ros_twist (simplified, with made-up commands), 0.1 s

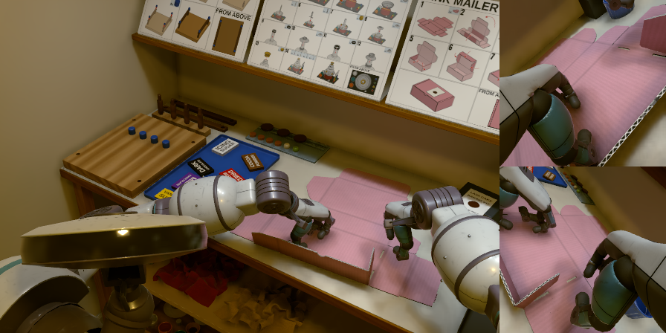R 829 -218 902, 3 1 -100, 79 61 3, 16, tips 24 32 133, 25 84 135, 8 54 93. L 806 -7 822, 2 -3 -100, -96 29 -3, 26, tips 25 -26 133, 25 -91 135, 8 -54 93. Base. Camera -223 -468 1852, 69 44 -57, 54 -84 0

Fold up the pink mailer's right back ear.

right_twist: {linear: {x: 0.100, y: -0.044, z: -0.035}, angular: {x: 0.01, y: -0.02, z: 0.81}}
right_gripper: {position: 0.017}
right_thumb: {thumb_x: 0.000, thumb_y: 0.000, thumb_z: 0.000}
right_index: {index_x: 0.000, index_y: 0.000, index_z: 0.000}
right_middle: {middle_x: 0.000, middle_y: 0.000, middle_z: 0.000}
left_twist: {linear: {x: 0.000, y: 0.000, z: 0.000}, angular: {x: 0.00, y: 0.00, z: 0.00}}
left_gripper: {position: 0.029}
left_thumb: {thumb_x: 0.000, thumb_y: 0.000, thumb_z: 0.000}
left_index: {index_x: 0.000, index_y: 0.000, index_z: 0.000}
left_middle: {middle_x: 0.000, middle_y: 0.000, middle_z: 0.000}
cmd_vel: {linear: {x: 0.000, y: 0.000}, angular: {z: 0.00}}
